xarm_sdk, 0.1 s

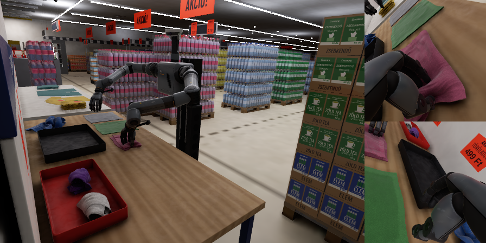R 576 -243 131, 11 13 -99, 62 77 17, 45, tips 17 16 124, 26 78 125, 6 78 124, -15 78 121. L 533 251 21, 0 0 -100, 2 100 0, 28, tips 18 -29 122, 26 -72 124, 6 -75 124, -15 -74 121. Base. Camera 1007 1384 537, -58 -76 -29, -80 59 4
right.set_servo_cartesian([576.0, -242.8, 130.7, 170.1, 0.0, 141.0])
right.set_gripper_position(399)
right.move_thumb(16.9, 16.1, 123.7)
right.move_index(26.3, 77.7, 124.9)
right.move_middle(5.6, 77.6, 124.5)
right.move_ring(-15.4, 78.2, 121.3)
left.set_servo_cartesian([532.9, 250.7, 20.6, -179.8, -0.3, 179.1])
left.set_gripper_position(249)
left.move_thumb(17.6, -28.9, 121.6)
left.move_index(25.8, -72.0, 123.9)
left.move_middle(5.6, -75.1, 123.5)
left.move_ring(-15.0, -73.6, 121.0)
base.move(0.0, 0.0, 0.0)

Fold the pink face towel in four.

right.set_servo_cartesian([576.4, -242.6, 130.6, 170.1, 0.0, 141.0])
right.set_gripper_position(398)
right.move_thumb(16.8, 16.2, 123.7)
right.move_index(26.4, 77.4, 124.9)
right.move_middle(5.6, 77.8, 124.4)
right.move_ring(-15.5, 78.2, 121.3)
left.set_servo_cartesian([532.4, 252.4, 17.7, -180.1, -0.4, 179.1])
left.set_gripper_position(207)
left.move_thumb(17.7, -30.7, 121.2)
left.move_index(25.6, -68.0, 123.7)
left.move_middle(5.6, -71.1, 123.5)
left.move_ring(-14.5, -68.1, 121.0)
